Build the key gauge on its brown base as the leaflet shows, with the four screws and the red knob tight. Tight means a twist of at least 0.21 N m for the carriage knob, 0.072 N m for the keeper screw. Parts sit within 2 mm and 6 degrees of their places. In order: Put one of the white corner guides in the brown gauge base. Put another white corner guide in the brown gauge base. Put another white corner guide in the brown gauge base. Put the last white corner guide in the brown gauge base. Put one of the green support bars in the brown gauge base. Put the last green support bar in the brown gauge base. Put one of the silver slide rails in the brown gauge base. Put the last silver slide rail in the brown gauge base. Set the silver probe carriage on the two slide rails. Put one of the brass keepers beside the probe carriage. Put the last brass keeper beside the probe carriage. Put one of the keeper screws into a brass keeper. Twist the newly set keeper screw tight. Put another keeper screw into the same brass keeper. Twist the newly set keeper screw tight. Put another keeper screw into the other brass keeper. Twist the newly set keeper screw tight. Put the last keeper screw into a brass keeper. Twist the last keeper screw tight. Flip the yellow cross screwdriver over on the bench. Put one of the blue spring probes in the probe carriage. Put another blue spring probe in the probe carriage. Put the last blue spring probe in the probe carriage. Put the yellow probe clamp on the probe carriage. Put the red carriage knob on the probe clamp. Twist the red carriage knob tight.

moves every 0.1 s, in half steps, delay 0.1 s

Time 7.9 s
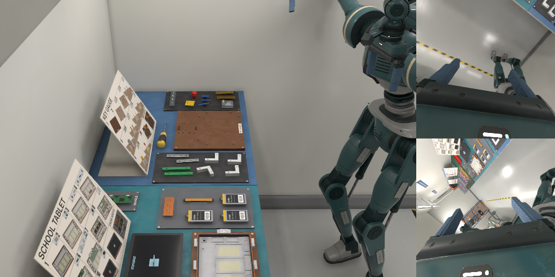C532 R579639721491558419545575549110e642637802 L626653566500600501474499596110e692632555

B502500500
B509499502
B520497503
B531495505
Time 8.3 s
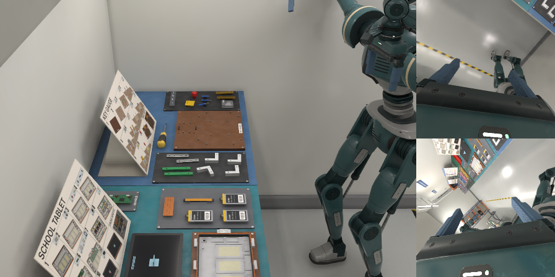C532 R577638720491558419544575549110e640637801 L625652566500600501473500596110e690632554

B541493506
B550492508
B557492509
B562491510
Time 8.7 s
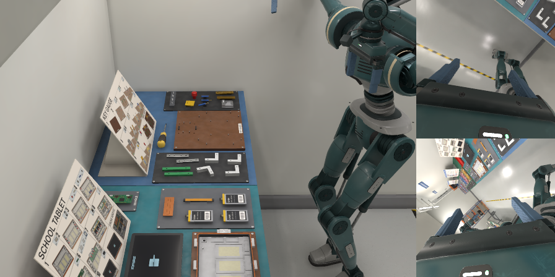C532 R557639716493558419543575550110e622637799 L608653563500600501471500596110e676632553

B566490510
B568490510
B567490510
B565490510
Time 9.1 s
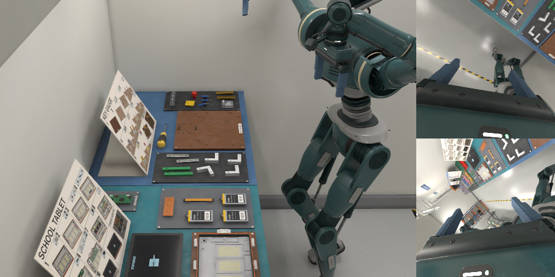C532 R528639709495558419542575551110e591637793 L583653557500600501469500595110e653632549

B561491510
B554492509
B547493507
B538494506
